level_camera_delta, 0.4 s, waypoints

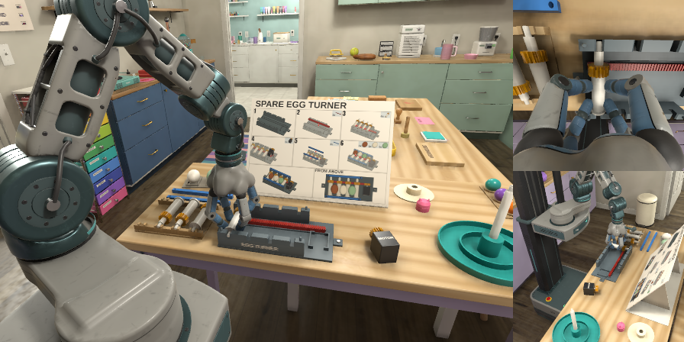R -72 446 629, 0 100 0, 52 0 -85, 32, tips 0 -26 157, 26 0 157, 0 25 157, -26 0 157. Base. Camera 493, -2 44 90, 100 4 0

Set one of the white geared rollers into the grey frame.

R500500500501501500514t500493500i508500500m500509500r492500500 B500500500
